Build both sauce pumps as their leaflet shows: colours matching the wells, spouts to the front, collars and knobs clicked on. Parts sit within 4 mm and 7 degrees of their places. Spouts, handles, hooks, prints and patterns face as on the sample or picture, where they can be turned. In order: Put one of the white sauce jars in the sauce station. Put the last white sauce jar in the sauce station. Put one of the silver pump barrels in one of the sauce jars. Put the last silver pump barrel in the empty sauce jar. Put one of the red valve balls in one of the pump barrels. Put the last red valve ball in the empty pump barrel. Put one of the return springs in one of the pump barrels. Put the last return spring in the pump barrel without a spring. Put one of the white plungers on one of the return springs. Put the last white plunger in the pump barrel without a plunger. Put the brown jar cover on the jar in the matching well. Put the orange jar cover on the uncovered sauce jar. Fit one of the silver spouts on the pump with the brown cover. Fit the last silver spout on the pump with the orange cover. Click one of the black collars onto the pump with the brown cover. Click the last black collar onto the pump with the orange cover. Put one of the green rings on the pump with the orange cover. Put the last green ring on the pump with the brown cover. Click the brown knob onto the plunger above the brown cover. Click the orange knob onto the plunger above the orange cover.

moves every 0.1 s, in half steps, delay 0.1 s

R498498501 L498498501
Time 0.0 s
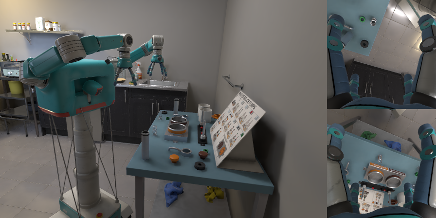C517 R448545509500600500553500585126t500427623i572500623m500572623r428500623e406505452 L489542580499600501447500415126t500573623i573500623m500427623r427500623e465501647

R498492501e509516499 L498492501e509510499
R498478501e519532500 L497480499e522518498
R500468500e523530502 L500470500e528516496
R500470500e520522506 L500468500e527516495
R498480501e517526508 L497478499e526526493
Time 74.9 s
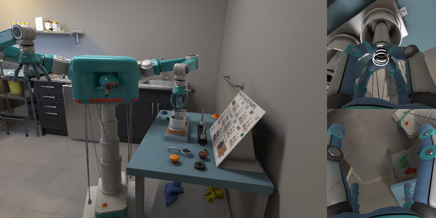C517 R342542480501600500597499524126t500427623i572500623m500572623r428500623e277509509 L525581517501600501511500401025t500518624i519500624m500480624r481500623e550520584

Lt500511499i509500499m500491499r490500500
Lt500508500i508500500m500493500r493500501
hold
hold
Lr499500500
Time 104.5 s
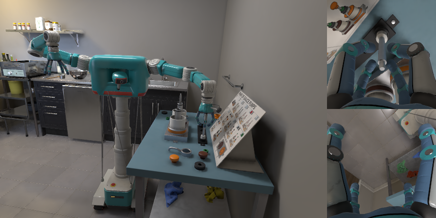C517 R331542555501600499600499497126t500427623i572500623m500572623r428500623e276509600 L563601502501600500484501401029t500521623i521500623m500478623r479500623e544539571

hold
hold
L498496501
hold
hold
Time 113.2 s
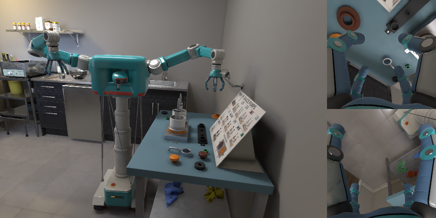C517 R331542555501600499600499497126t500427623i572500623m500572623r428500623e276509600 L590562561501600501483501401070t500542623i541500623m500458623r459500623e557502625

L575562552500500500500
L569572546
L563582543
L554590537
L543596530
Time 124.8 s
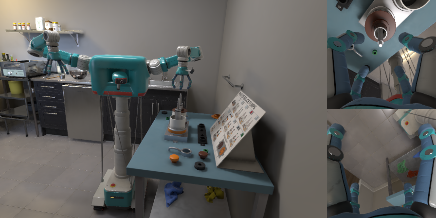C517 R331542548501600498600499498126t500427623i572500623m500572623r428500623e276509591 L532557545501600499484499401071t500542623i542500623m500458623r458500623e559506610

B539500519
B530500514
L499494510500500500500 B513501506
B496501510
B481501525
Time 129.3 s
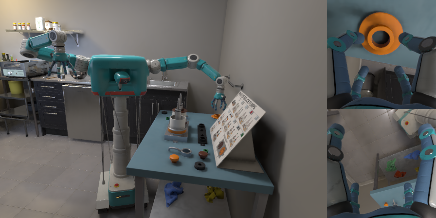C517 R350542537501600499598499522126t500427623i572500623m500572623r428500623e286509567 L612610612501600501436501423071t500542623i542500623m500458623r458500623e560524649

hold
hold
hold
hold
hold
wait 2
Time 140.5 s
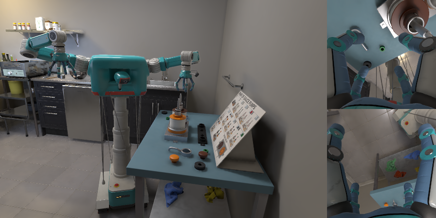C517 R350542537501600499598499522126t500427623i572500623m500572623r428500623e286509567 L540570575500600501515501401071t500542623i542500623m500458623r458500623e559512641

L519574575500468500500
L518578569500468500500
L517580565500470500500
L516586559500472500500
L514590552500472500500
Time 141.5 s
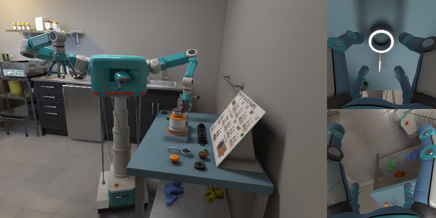C517 R350542537501600499598499522126t500427623i572500623m500572623r428500623e286509567 L546612599500600501558501418071t500542623i542500623m500458623r458500623e558513653

hold
hold
hold
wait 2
L499498498
L501498497
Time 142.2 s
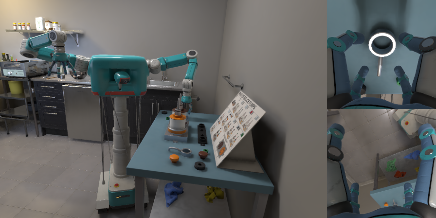C517 R350542537501600499598499522126t500427623i572500623m500572623r428500623e286509567 L546613599500600501558501419071t500542623i542500623m500458623r458500623e558514653

hold
hold
hold
L499518503
L499538503501500497500
L499542503
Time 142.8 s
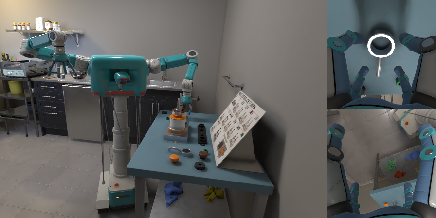C517 R350542537501600499598499522126t500427623i572500623m500572623r428500623e286509567 L546616599500600501558501419071t500542623i542500623m500458623r458500623e559517651

L500532500
L500516500
hold
L499498503
hold
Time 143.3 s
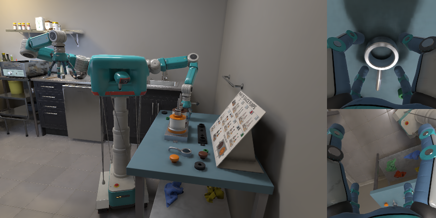C517 R350542537501600499598499522126t500427623i572500623m500572623r428500623e286509567 L546622599501600501558500419071t500542623i542500623m500458623r458500623e560520649

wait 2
Lt500495500i495500500m500505500r505500500
hold
L500498500t500495500i495500500m500505500r505500500
Lt500495500i495500500m500505500r505500500
Lt500495500i495500500m500505500r505500500
Lt500495500i495500500m500505500r505500500
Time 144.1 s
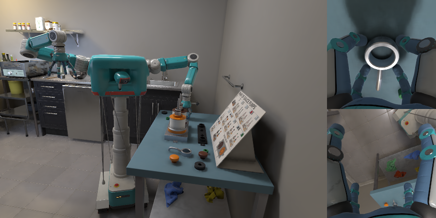C517 R350542537501600499598499522126t500427623i572500623m500572623r428500623e286509567 L546622599501600501558500419058t500536623i536500623m500464623r464500623e560520649

Lt500495500i495500500m500505500r505500500
Lt500495500i495500500m500505500r505500500
Lt500495500i495500500m500505500r505500500
Lt500497499i496500499m500505499r505500499
Lt500491496i486500495m500514495r514500495
Lt500484494i477500491m500523491r523500491
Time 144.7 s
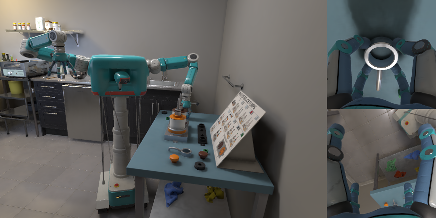C517 R350542537501600499598499522126t500427623i572500623m500572623r428500623e286509567 L546622599501600501558500419049t500531623i531500623m500469623r469500623e560520649

L500484500t500483493i475500489m500525489r525500489
L500460500i476500490
L497430495500498500500
L494408487r524500490
L492398479500496500500
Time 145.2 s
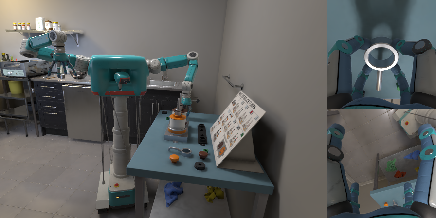C517 R350542537501600499598499522126t500427623i572500623m500572623r428500623e286509567 L546612598501600501559500419046t500529622i530500623m500470623r470500623e558513653

L488396470
L486400459501496502500
L483404451
L482408445500496500500
L479412440
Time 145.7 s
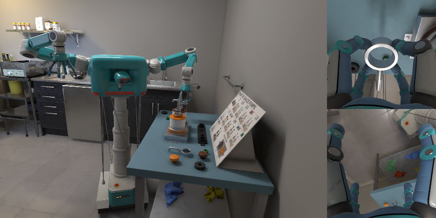C517 R350542537501600499598499522126t500427623i572500623m500572623r428500623e286509567 L542585587501600501562501421046t500529622i530500623m500470623r470500623e557509652

L477416434500496500500e512512448
L477420430500496500500e509512433
L473424424500496500500
L471430421500496500500
L473438420
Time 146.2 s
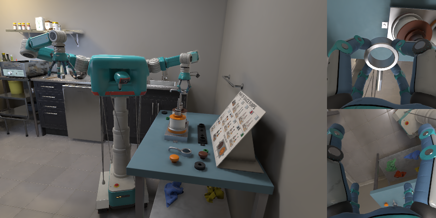C517 R350542537501600499598499522126t500427623i572500623m500572623r428500623e286509567 L535563566501600501565501424046t500529622i530500623m500470623r470500623e559513632

L472450418500498500500
L476470432500498500500
L484494456
L493506478497498499500
L498504494
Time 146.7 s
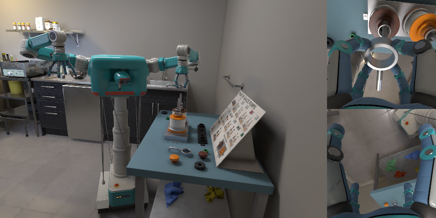C517 R350543537501600499598499522126t500427623i572500623m500572623r428500623e286509567 L530557550501600502566501425046t500529622i530500623m500470623r470500623e555516615

hold
hold
hold
hold
hold
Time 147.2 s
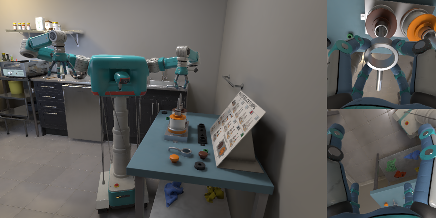C517 R350542537501600499598499522126t500427623i572500623m500572623r428500623e286509567 L530557550501600501567500425046t500529622i530500623m500470623r470500623e555516615

hold
L499498503
hold
L499496503
hold
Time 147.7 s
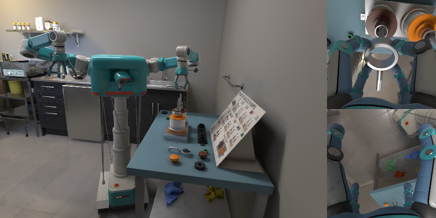C517 R350542537501600499598499522126t500427623i572500623m500572623r428500623e286509567 L530558550501600501567500425046t500529622i530500623m500470623r470500623e555516615

L499508503
L501530502
L504552502
L503568501
L501568502
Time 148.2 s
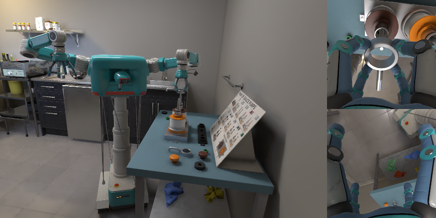C517 R350542537501600499598499522126t500427623i572500623m500572623r428500623e286509567 L531568550501600501567500425046t500529622i530500623m500470623r470500623e556520616

L498560501501502502500
L498546501
L499530503500500500500
L501524502
L501528502
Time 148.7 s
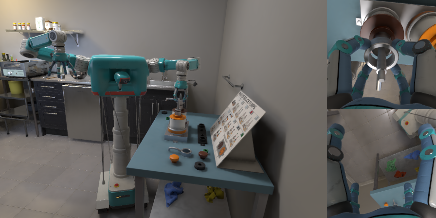C517 R350542537501600499598499522126t500427623i572500623m500572623r428500623e286509567 L531580550501600501566501425046t500529622i530500623m500470623r470500623e557525616

L501530502
L499528503
L498518501
hold
hold
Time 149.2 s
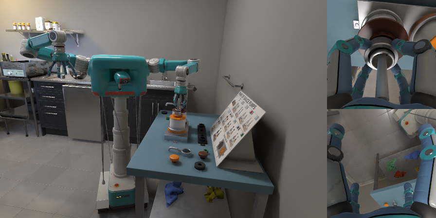C517 R350542537501600499598499522126t500427623i572500623m500572623r428500623e286509567 L531587550501600501566501425046t500529622i530500623m500470623r470500623e557527616

hold
hold
Lt500488496i482500493m500519493r519500493
Lt500496499i494500498m500507498r507500498
Lt500501500i501500500m500499500r499500500
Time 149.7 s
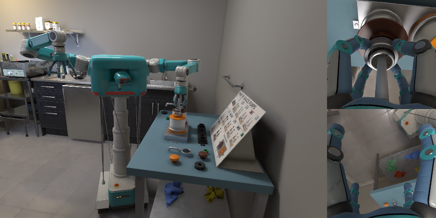C517 R350542537501600499598499522126t500427623i572500623m500572623r428500623e286509567 L531587550501600501566501425047t500530623i530500623m500470623r470500623e557527616

Lt500502500i502500500m500498500r498500500
L499496503t500503500i503500500m500497500r497500500
Lt500504500i504500500m500496500r496500500
Lt500509500i509500500m500491500r491500500
hold
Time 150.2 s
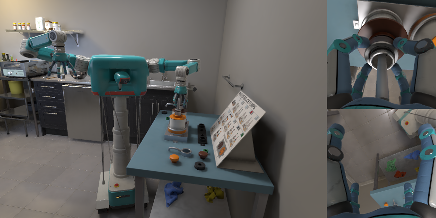C517 R350542537501600499598499522126t500427623i572500623m500572623r428500623e286509567 L531587550501600501566501425058t500536623i536500623m500464623r464500623e557527616

Lt500506500
hold
L500494500
L500476500r499500500
L498454501
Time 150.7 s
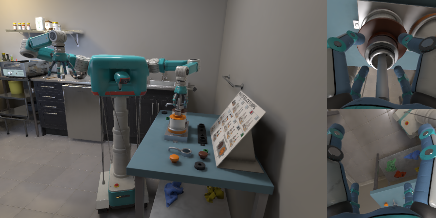C517 R350542537501600499598499522126t500427623i572500623m500572623r428500623e286509567 L531585550501600501566501425070t500542623i541500623m500459623r459500623e557527616

L499432503
L499416503
L498408501
L498412501e493464497
L498430501
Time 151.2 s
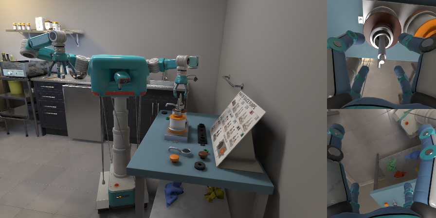C517 R350542537501600499598499522126t500427623i572500623m500572623r428500623e286509567 L531566550501600501566500425070t500542623i541500623m500459623r458500623e556518616

L499452503
L501476502
L501492502
hold
hold
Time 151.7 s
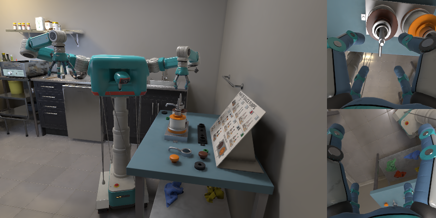C517 R350542537501600499598499522126t500427623i572500623m500572623r428500623e286509567 L531558550501600501566501425070t500542623i541500623m500459623r458500623e555516615

B502500497
B508500489
B517500477
L498500494 B526499464
R498500497 B535498451
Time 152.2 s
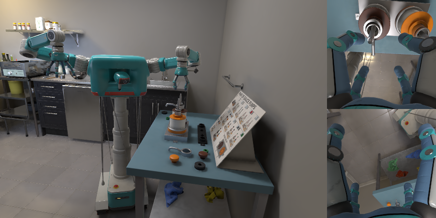C517 R344542533501600499599499514126t500427623i572500623m500572623r428500623e284509567 L526558533501600501560501420070t500542623i541500623m500459623r458500623e556516601

B542497443
L499498498 B548496438
B553494435
L498498497 B557493432
R496500498 B559491433
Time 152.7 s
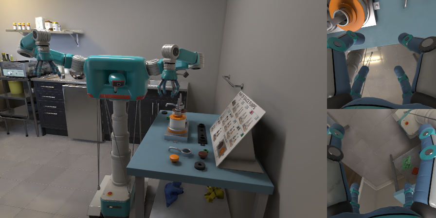C517 R324542528501600499599499486126t500427623i572500623m500572623r428500623e275509577 L498558477501600501536501407070t500542623i541500623m500459623r458500623e546516537

B560490439
B559488445
B555487450
B552486455
B546484463
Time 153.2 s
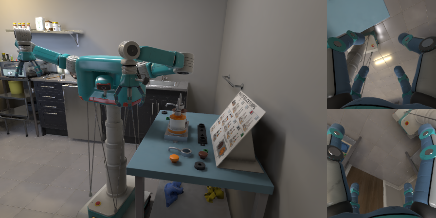C517 R303542525500600499592499460126t500427623i572500623m500572623r428500623e269509586 L456558428501600501509501400070t500542623i541500623m500459623r458500623e518516471

B540483471
L502498503 B533482481
R502496503 L504496507 B526480492
B518479504
R505496504 B510478515
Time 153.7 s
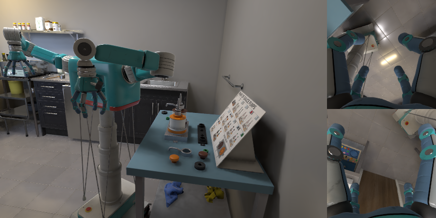C517 R293543525500600499586499450126t500427623i572500623m500572623r428500623e267509591 L435558412502600501498501400070t500542623i541500623m500459623r458500623e499516443

L506494506 B505478523
L507496503 B504479522
B504480524
B504481538
L503498501 B503481547
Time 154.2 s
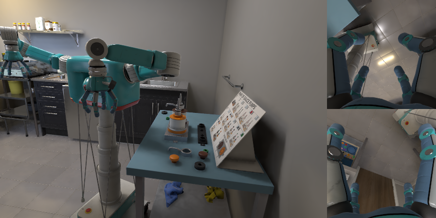C517 R297542512500600499592499461126t500427623i572500623m500572623r428500623e263509576 L452558418501600501511501401070t500542623i541500623m500459623r458500623e509516454

B503483554
R502498499 L503498501 B503485559
B504486566
L501498502 B504488573
B504490577
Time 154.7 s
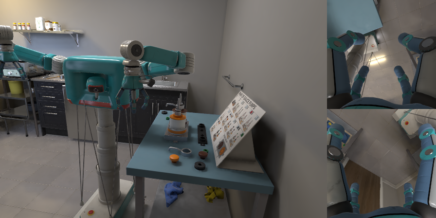C517 R309542488501600499599499485126t500427623i572500623m500572623r428500623e260509543 L483558435501600501534501406070t500542623i541500623m500459623r458500623e528516483

R502498499 B503491579
L500498500 B503494578
B503496576
L502498499 B502498572
B501500568
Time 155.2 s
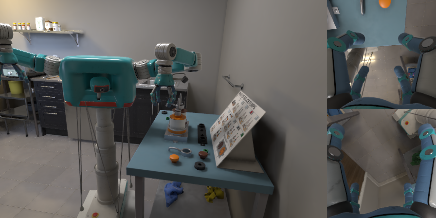C517 R327542466501600499600499510126t500427623i572500623m500572623r428500623e267509503 L508558458501600501557501418070t500542623i541500623m500459623r458500623e541516520

B501502559
B501504549
R500498500 B501505541
L499498498 B501507531
B501508519
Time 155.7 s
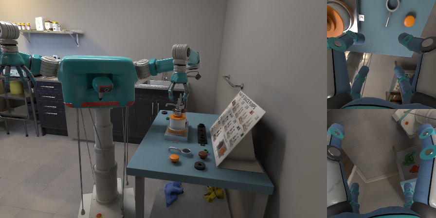C517 R342542454501600499596499527126t500427623i572500623m500572623r428500623e277509480 L522558477500600501570501429070t500542623i541500623m500459623r458500623e543516544

R497498502 B501509508
L498498501 B500509504
B499510507
L498496504 B499510513
B499510521
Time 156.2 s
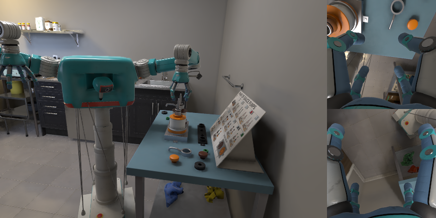C517 R344542454501600499596499529126t500427623i572500623m500572623r428500623e278509478 L523558481500600501572501430070t500542623i541500623m500459623r458500623e543516548

B499510528
L500496504 B499511534
R501496502 B499512539
R502498499 B498512544
B497513549
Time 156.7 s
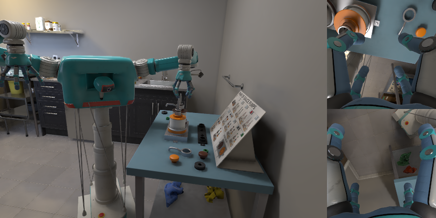C517 R354542450501600500592499539126t500427623i572500623m500572623r428500623e285509467 L529558496500600501579501439070t500542623i541500623m500459623r458500623e541516565

L501498502 B497514554
B496515560
R503498501 L501498502 B495517564
B495518570
B494519576
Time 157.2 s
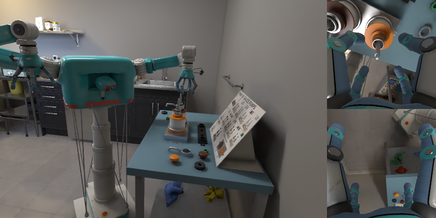C517 R372542445501600500583499556126t500427623i572500623m500572623r428500623e302509448 L535558524500600501589501455070t500542623i541500623m500459623r458500623e534516594

R502498499 B494521579
B493522584
L501498502 B492524586
B492526589
B492528596
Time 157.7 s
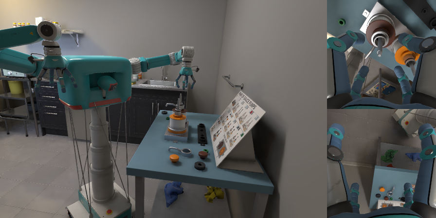C517 R402542443501600500563499577126t500427623i572500623m500572623r428500623e329509429 L535558566500600501598501482070t500542623i541500623m500459623r458500623e517516629

L502500503500498500500 B491530595
R503498501 L501500502 B490532595
B490534600
B489536603
B489539601
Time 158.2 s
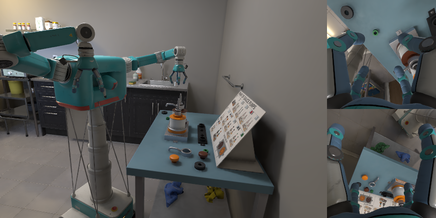C517 R429542450501600500540499592126t500427623i572500623m500572623r428500623e368509416 L525558604499600501600501510070t500542623i541500623m500459623r458500623e487516663

L500498500 B489540603
R498498501500498500500 B489543603
B489546593
R500498500 B489548594
B488550596
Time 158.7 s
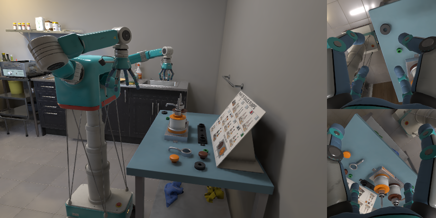C517 R463542469501600501504499600126t500427623i572500623m500572623r428500623e414509415 L497558648499600501589501545070t500542623i541500623m500459623r458500623e445516687

B488553591
B488556597
B491557604
B493559604
B496561604
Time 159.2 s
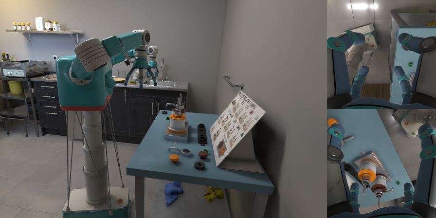C517 R477542487501600501482499598126t500427623i572500623m500572623r428500623e445509424 L470558668499600501577501564070t500542623i541500623m500459623r458500623e406516695

R500498500 B498562603
B502564584
L505502504 B503566551
R501498494 B502568537
R498498489502502499500 L502494492 B499569537
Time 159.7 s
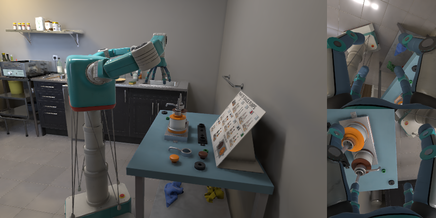C517 R495543518500600501452499588126t500427623i572500623m500572623r428500623e484509448 L433558688498600500554501584070t500542623i541500623m500459623r458500623e364516694

B497570550
B497570567
B498571571
B501571546
L504500500500502500500 B502571517
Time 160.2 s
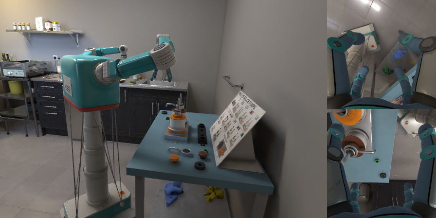C517 R500542544500600501434500575126t500427623i572500623m500572623r428500623e504509471 L402559697499600499534501594070t500542623i541500623m500459623r458500623e335516686

R501498487 B500573506
R496496490 B499574504
B497573524
R498498504 B497572536
B499573524
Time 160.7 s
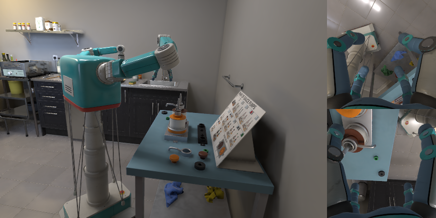C517 R500542547500600502431499573126t500427623i572500623m500572623r428500623e508509477 L396558696498600500530500595070t500542623i541500623m500459623r458500623e328516684

hold
L507496496
R499498491
hold
R497498499500500500500
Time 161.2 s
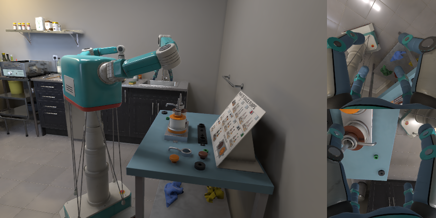C517 R500542542500600502435499576126t500427623i572500623m500572623r428500623e504509472 L403558696498600500535500594070t500542623i541500623m500459623r458500623e334516687

L495500503
hold
hold
L505498497
hold
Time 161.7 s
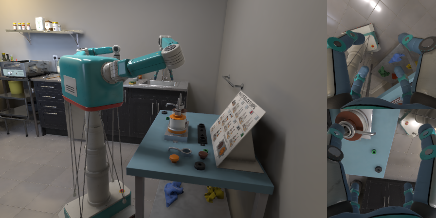C517 R501543549500600501431500573126t500427623i572500623m500572623r428500623e509509479 L397558698499600500530501595070t500542623i541500623m500459623r458500623e328516685

L495496496 B501499511
R497498502 L492496503 B512497543
B525498542
L503504512 B531497534
B529494508
